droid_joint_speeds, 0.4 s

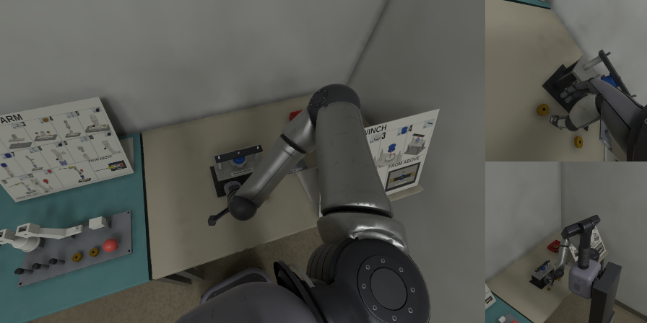R joints 97 33 32 127 19 67 -45, 384 -108 70, 0 0 -100, 99 -15 0, 37, tips 12 15 104, 20 64 105, 5 64 105, -8 34 56. Torso joints 844. Base. Head -24 57. Camera 115 -30 743, 49 -22 -84, -41 -91 0

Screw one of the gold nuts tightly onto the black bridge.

[-0.07, -0.05, 0.00, -0.07, -0.02, 0.00, 0.04, 0.54, 0.000, 0.000, 0.000, 0.000, 0.000, 0.000, 0.000, 0.000, 0.000, 0.000, 0.000, 0.000, 0.000, 0.000, 0.000, 0.000, 0.00, 0.00]
